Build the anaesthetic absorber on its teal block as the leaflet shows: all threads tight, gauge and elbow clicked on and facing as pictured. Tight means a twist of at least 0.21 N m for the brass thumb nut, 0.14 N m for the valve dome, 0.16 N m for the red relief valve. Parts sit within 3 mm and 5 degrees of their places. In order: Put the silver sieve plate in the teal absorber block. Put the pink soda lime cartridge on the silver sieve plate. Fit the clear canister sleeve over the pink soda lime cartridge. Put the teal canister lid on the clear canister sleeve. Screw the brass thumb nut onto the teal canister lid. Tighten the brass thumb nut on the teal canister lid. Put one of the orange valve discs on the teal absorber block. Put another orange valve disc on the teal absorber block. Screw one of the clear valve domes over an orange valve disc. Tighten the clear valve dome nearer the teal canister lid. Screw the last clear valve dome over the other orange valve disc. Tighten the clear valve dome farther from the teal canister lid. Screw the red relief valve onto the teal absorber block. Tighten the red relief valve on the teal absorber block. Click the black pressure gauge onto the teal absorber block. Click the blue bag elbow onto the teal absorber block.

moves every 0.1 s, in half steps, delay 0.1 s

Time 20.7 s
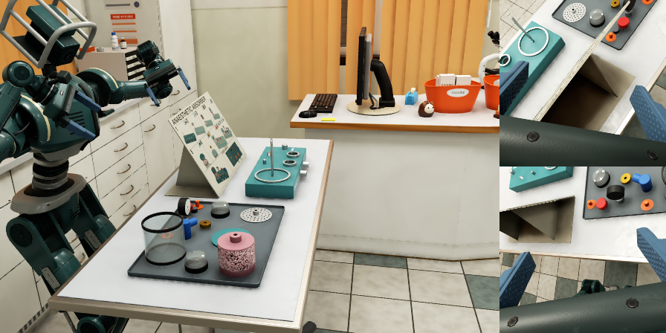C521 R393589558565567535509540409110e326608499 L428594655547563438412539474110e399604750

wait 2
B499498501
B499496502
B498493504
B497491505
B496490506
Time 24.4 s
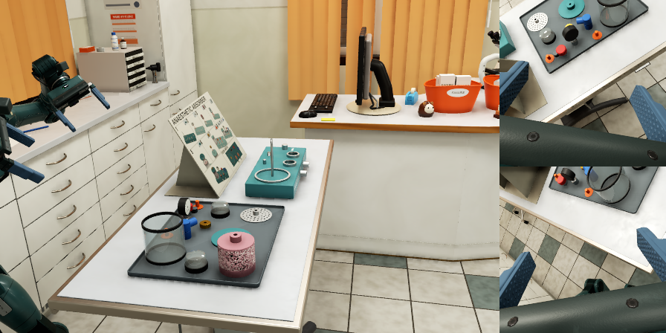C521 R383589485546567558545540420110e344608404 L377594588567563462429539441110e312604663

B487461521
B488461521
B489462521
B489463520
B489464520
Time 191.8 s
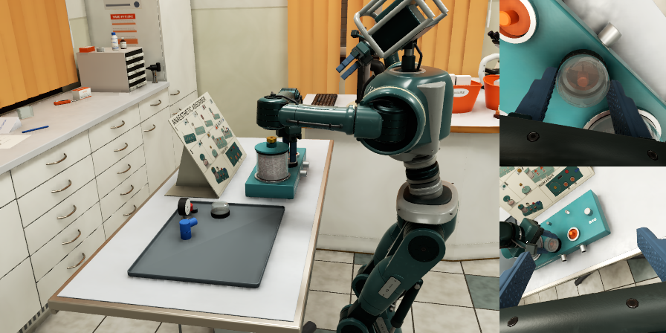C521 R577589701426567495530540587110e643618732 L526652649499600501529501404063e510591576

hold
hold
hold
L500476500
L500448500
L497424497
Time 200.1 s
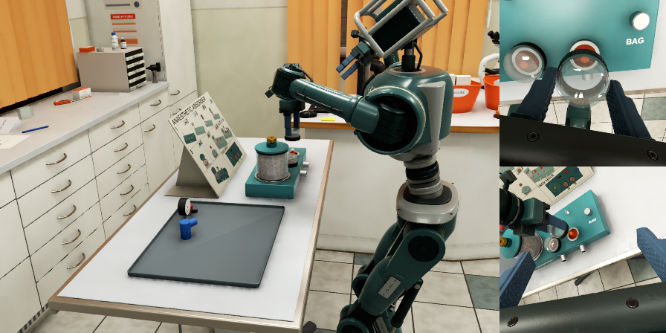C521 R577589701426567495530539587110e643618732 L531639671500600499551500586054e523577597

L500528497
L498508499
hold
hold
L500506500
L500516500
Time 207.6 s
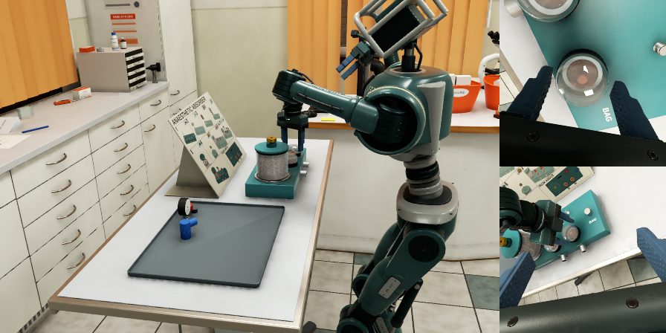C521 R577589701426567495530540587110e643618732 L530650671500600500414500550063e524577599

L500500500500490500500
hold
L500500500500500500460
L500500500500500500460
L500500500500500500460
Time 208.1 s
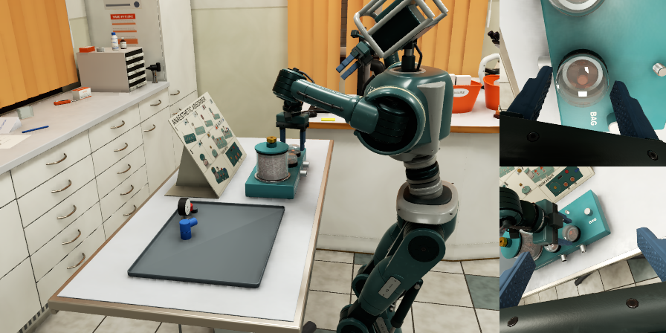C521 R577589701426567495530540587110e643618732 L531650671500600500411500546055e524577599

L500500500500500500460
L500500500500500500490
L500500500500500500490
L500500500500500500490
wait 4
L500500500500544500500
L500500500500590500500
L500500500501604498500
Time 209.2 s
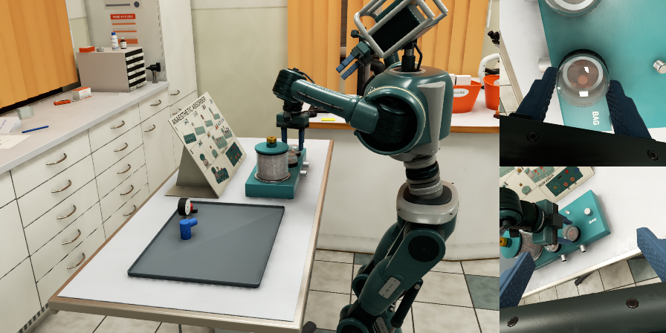C521 R577589701426567495530540587110e643618732 L531650671499600500424500565054e523579599

L500500500501604498500
L500500500501606498500
L500500500501604498500
L500500500501604498500
L500500500501604498500
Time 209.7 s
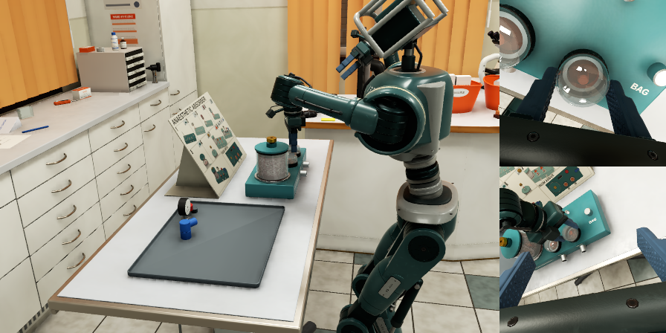C521 R577589701426567495530540587110e643618732 L531650671499600500523500597054e522582598

L500500500501606498500
L500500500500606497500
L500500500500604497500
L500500500501604498500
L500500500501604498500
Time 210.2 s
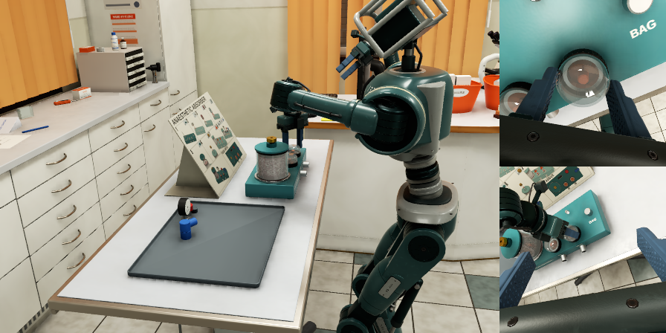C521 R577589701426567495530540587110e643618732 L531651671499600500594501533054e521585597

L500500500501604496500
L500500500501606496500
L500500500501606496500
L500500500501604496500
L500500500498604496500
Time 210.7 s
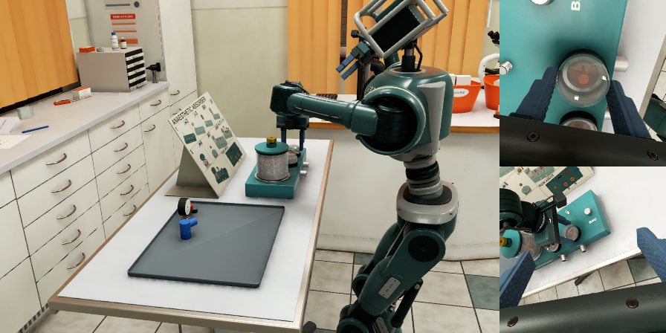C521 R577589701426567495530540587110e643618732 L530651671499600501579501439054e520588597

L500500500498604496500
L500500500498604496500
L500500500498606496500
L500500500497606497500
L500500500498604499500
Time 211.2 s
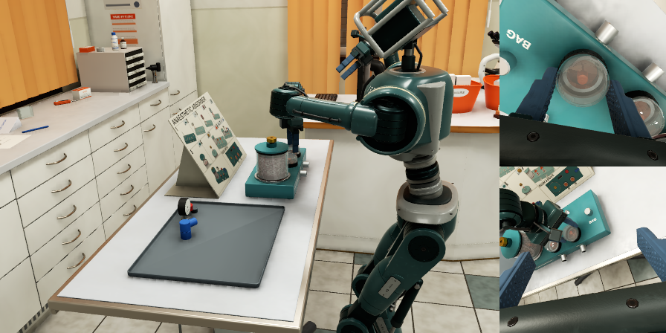C521 R577589701426567495530540587110e643618732 L531651671500600501502501400054e520590597

L500500500498604499500
L500500500498604499500
L500500500500598500500
L500500500500562500500
hold
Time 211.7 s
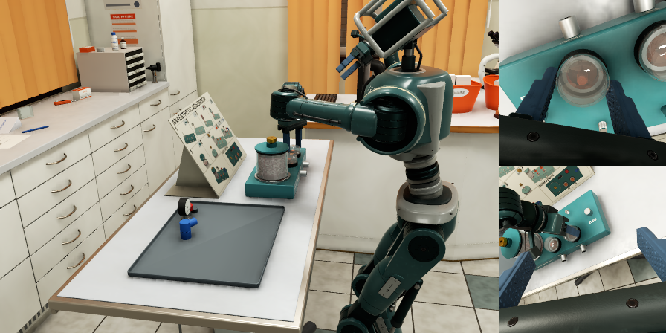C521 R577589701426567495530540587110e643618732 L531651671500600500421500438054e520591597

hold
hold
L500500500499500502510
hold
hold
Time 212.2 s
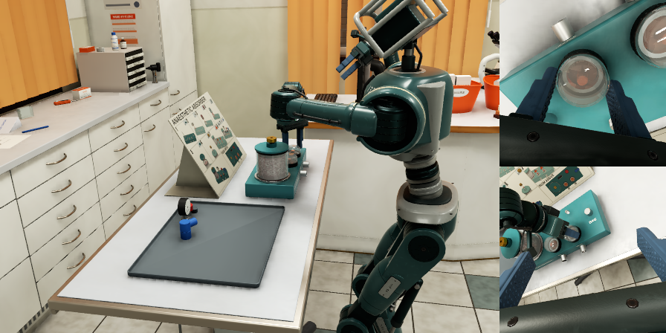C521 R577589701426567495530540587110e643618732 L530651671500600500419500441064e520591597

L500500500500500500500
L500500500500476500500
L500500500500434500500
L500500500499406502500
L500500500499396502500e502490501
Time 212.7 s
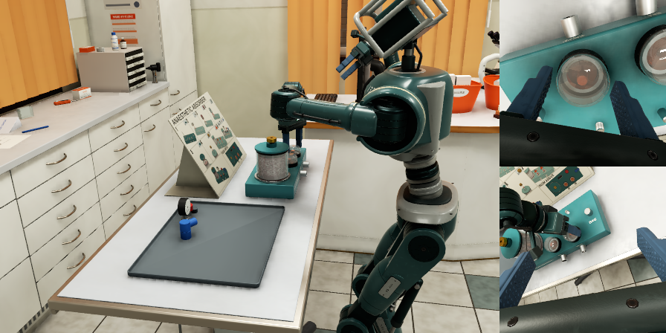C521 R577589701426567495530540587110e643618732 L530651671500600499459499409064e520591597

L500500500500394500500
L500500500500394500500
L500500500500394500500
L500500500499396502500
L500500500499396502500
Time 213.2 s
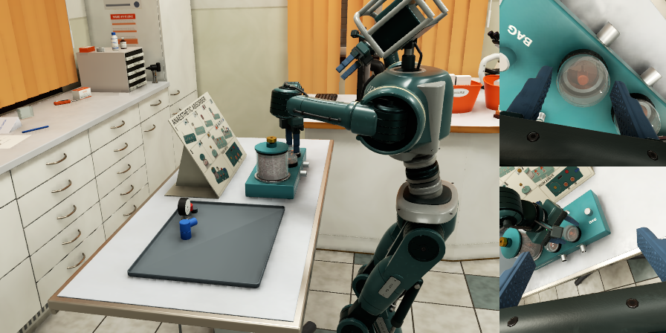C521 R577589701426567495530540587110e643618732 L530651671500600500547499411064e520589597

L500500500499394502500
L500500500499394502500
L500500500502394501500
L500500500502394501500
L500500500499396502500e505482504
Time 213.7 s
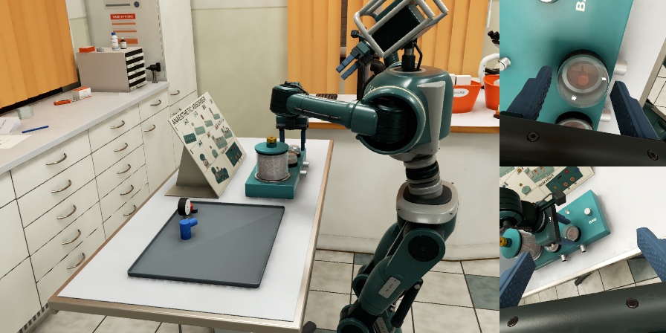C521 R577589701426567495530540587110e643618732 L530651671500600501600500492064e520587597

L500500500499396502500
L500498500500394500500
L498500499500394500500
L500500500499396502500
L502500501499396502500
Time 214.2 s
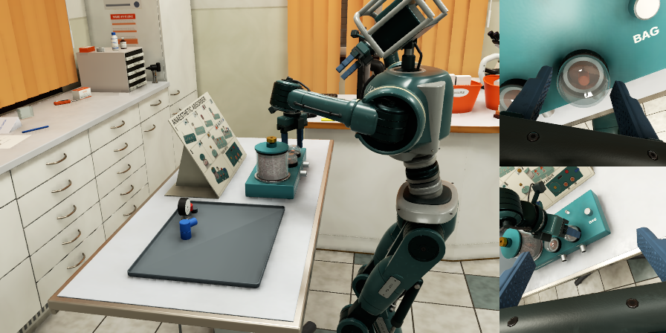C521 R577589701426567495530540587110e643618732 L531651671500600500553500585064e521584598

L500500500499394502500
L500500500500394500500
L500500500500394500500
L500500500499394502500
L500500500499396502500
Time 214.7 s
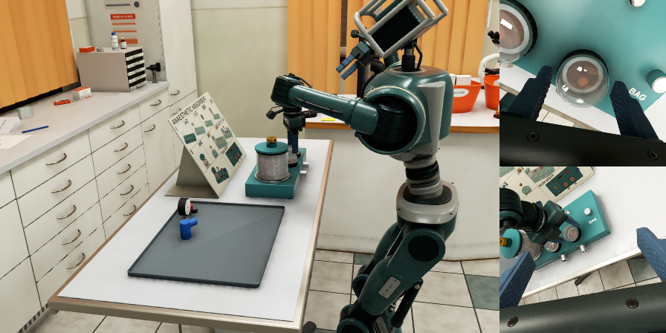C521 R577589701426567495530540587110e643618732 L531651671500600500457500590064e522581598

L500500500499396502500
L500500500500394500500
L500500500500418500500
L500500500500462500500
L500498500500490500500
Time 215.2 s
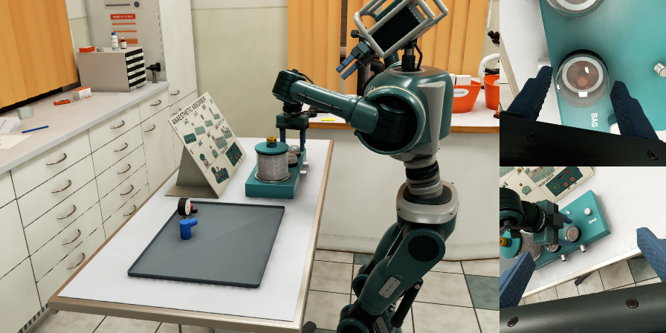C521 R577589701426567495530540587110e643618732 L530651671500600500410500544064e523578599

hold
L500500500500500500460
L500500500500502500460
L500500500500502500460
L500500500500500500490
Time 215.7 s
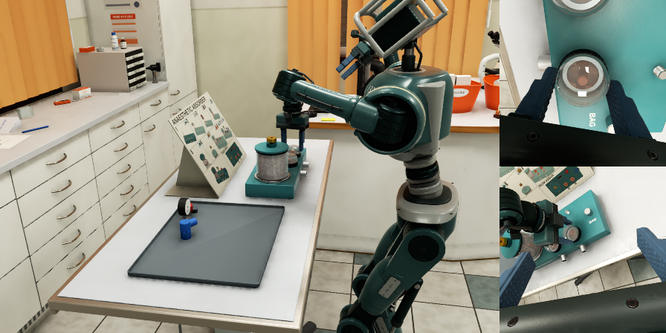C521 R577589701426567495530540587110e643618732 L530651671500600500410500544054e523578599

L500500500500500500490
L500500500500500500490
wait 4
L500500500500544500500
L500500500500590500500
L500500500501606498500
L500500500501606498500
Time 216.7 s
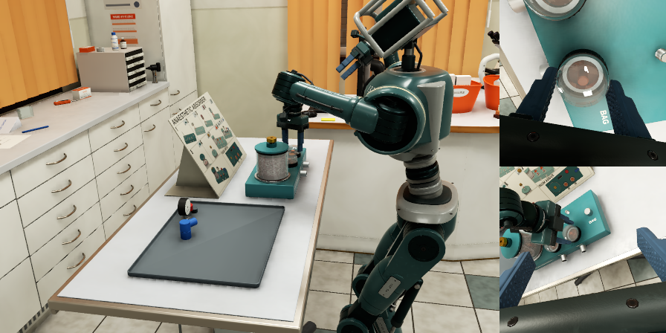C521 R577589701426567495530540587110e643618732 L531651671500600500445500583054e523580598

L500500500501608498500
L500500500501608498500
L500500500501606498500
L500500500501606498500
L500500500501608498500
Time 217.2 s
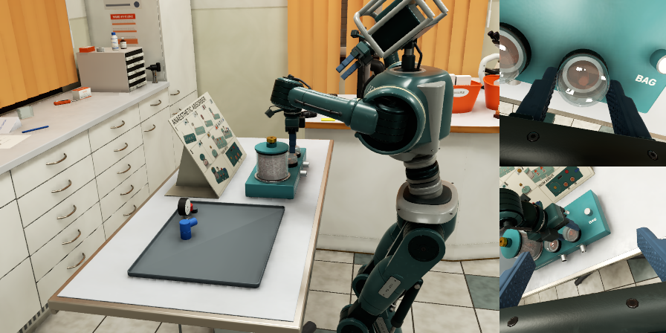C521 R577589701426567495530540587110e643618732 L531651671500600500542500591054e521584598

L500500500501608498500
L500500500501606498500
L500500500500606497500
L500500500500608497500
L500500500501608496500
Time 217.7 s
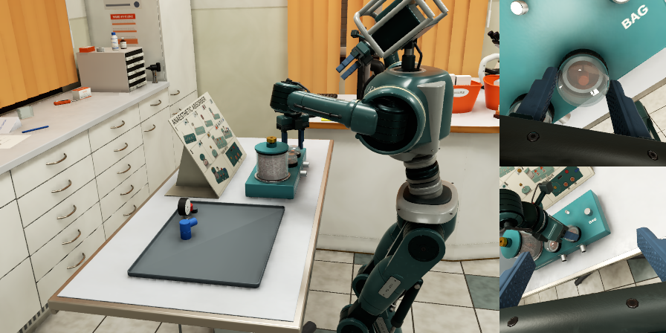C521 R577589701426567495530540587110e643618732 L531651671499600500599501512054e521586597

L500500500501606496500
L500500500501604496500
L500500500499594494500
L500500500498578496500
L500500500498566496500
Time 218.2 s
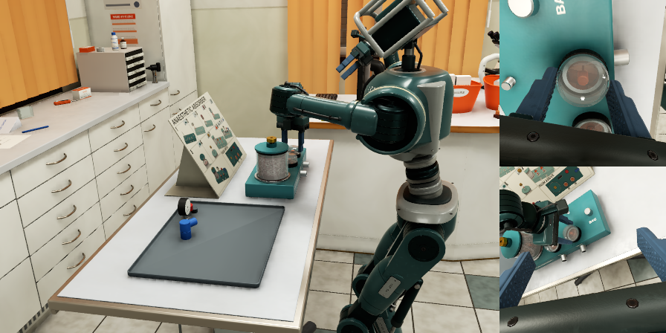C521 R577589701426567495530540587110e643618732 L531651671499600501571501429054e520589597

L500500500498556496500
L500500500497544497500
L500500500497534497500
L500500500498520499500
hold
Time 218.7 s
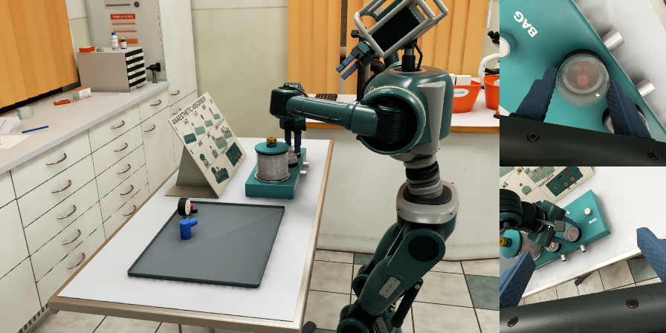C521 R577589701426567495530540587110e643618732 L531651671500600501541501409054e520590596

hold
L500500500497502500510
hold
hold
L500500500498500499500
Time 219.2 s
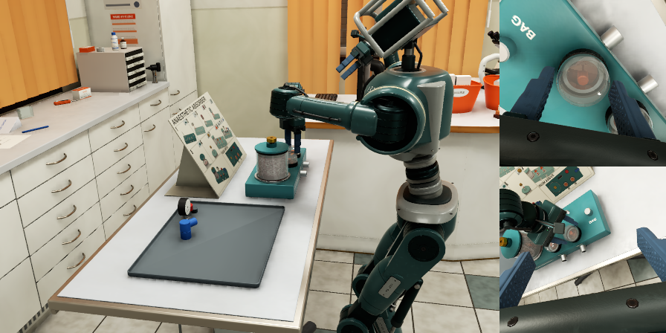C521 R577589701426567495530540587110e643618732 L530651671500600500540500408064e520589597

hold
hold
hold
L501476498
L501448498
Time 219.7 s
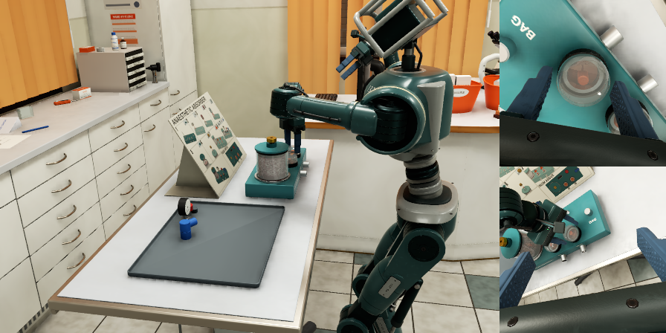C521 R577589701426567495530540587110e643618732 L530649671500600500540500408064e520589597

L495422496
L489408491
L478406477500498500500
L465414464500494500494
L451434450500482500500
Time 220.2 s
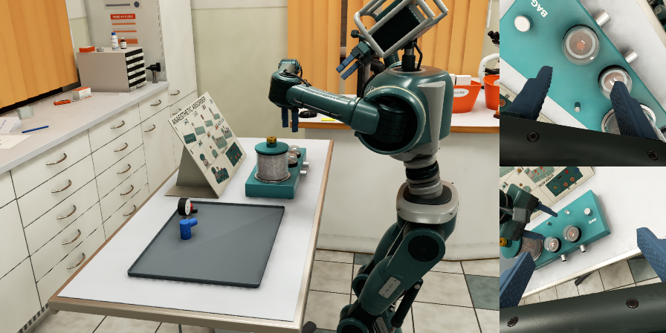C521 R577589701426567495530540587110e643618732 L525624665500600500543500410058e519577591

L441454437498472499500
L433474430498468499500
L431488426500470500500e475488429
L430498425500472500500
L428502424499472502500
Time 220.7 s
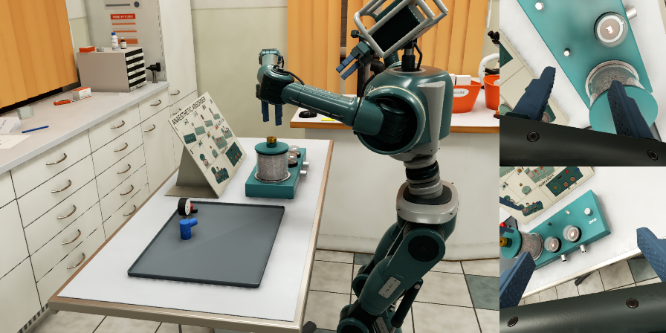C521 R577589701426567495530540587110e643618732 L506619645500600501567500426058e512573573

L428508424497474500500
L428512427500474500500
L428516427500474500500
L430520425500474500500
L431524426499474502500
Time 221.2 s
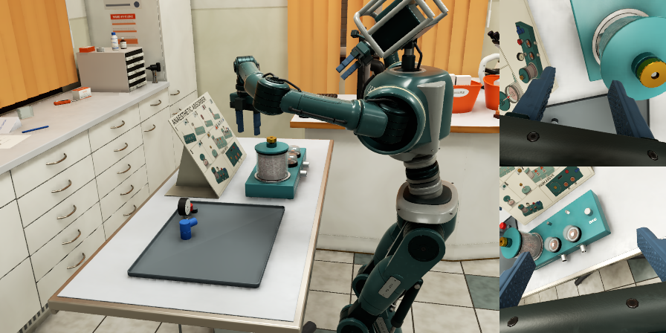C521 R577589701426567495530540587110e643618732 L488623627500600501582500443058e509576555

L433528427499474502500
L431532429498474499500
L433536430498474499500
L436540430500474500500
L436542430500476503500
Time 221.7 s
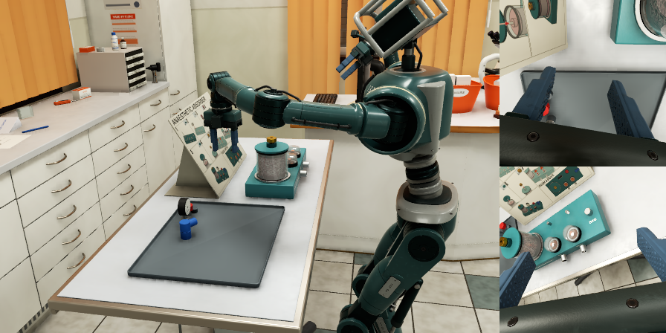C521 R577589701426567495530540587110e643618732 L467633605501600500594499467058e508582543

L434544432499476502500
L434544432500476500500e500518484
L436544433500476500500e500516490
L436546433499476502500
L441550437499476502500
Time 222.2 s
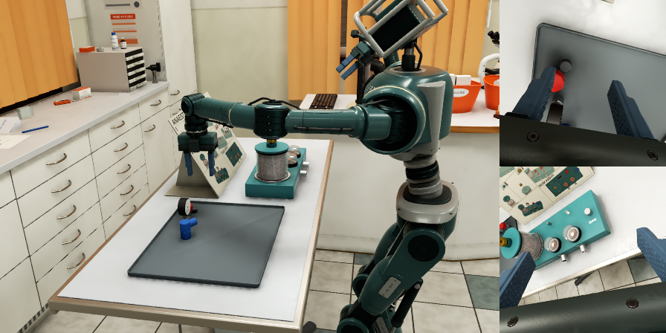C521 R577589701426567495530540587110e643618732 L451644588501600500599499487058e508588540

L447552444499478502500
L468550466
L487542487
L497524497500500500500
hold
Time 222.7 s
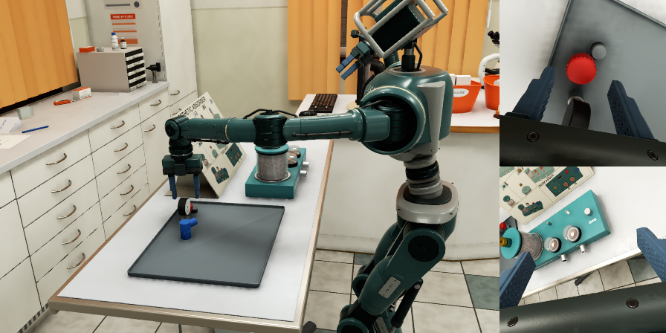C521 R577589701426567495530540587110e643618732 L443656580501600500600499497058e507594542

hold
hold
L499518502
L499536502502500501500
L499542502
L500534500
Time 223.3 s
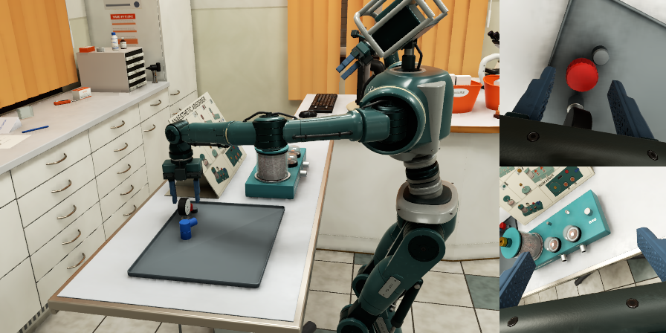C521 R577589701426567495530540587110e643618732 L443661580500600500600500497058e507597543

L500520500
L500506500
hold
L500500500
L500500500500500500491
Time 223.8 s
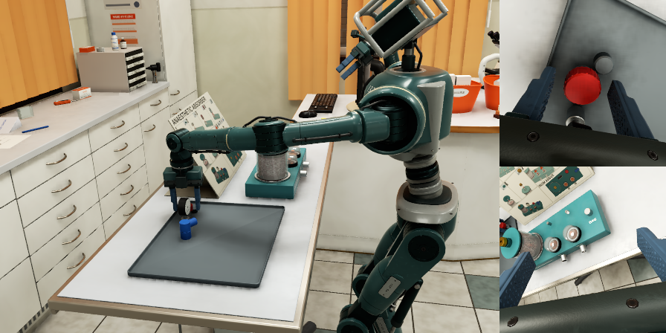C521 R577589701426567495530540587110e643618732 L443664580500600501600500497058e507598543

L500500500
hold
hold
L501500498500500500460
L500500500500500500460
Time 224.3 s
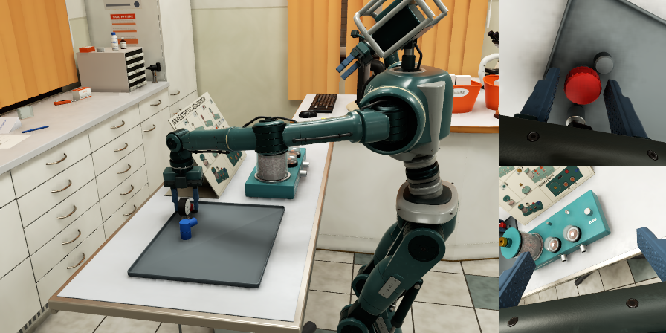C521 R577589701426567495530540587110e643618732 L443664580500600501600500497040e507598543

L500500500500500500460
L500500500
hold
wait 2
L502474501
L503448505499498502500
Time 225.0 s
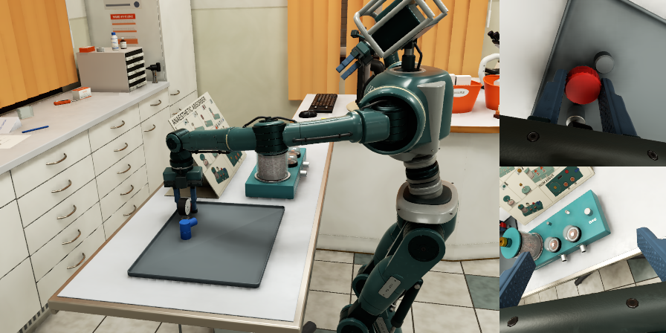C521 R577589701426567495530540587110e643618732 L443663580500600500600500497035e507598542

L514432521499490502500
L528434538500484500500
L540450556500474500500
L550468569498466499500
L555478578498464499500
